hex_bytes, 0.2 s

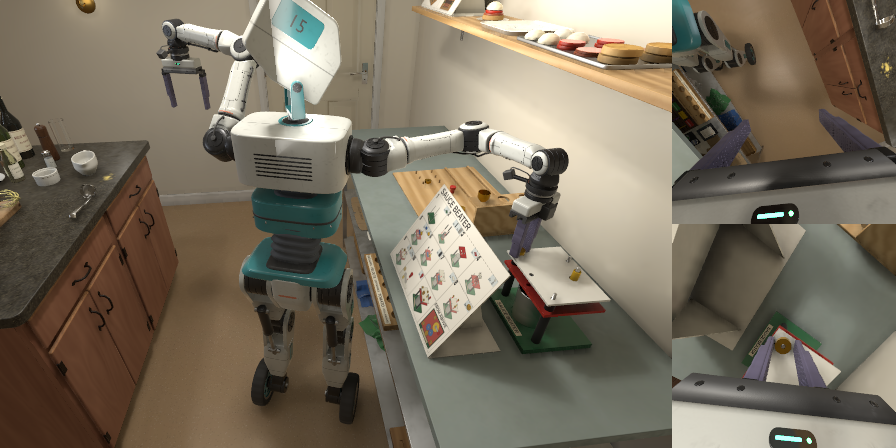R 495 650 829, 0 100 0, 84 0 54, 37. L -556 452 1474, 0 100 0, -98 0 21, 128. Base. Camera 835, 0 56 83, 100 1 0

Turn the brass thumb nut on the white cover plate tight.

8037FA8027FD7FE76FB64800800800800800800000800800800
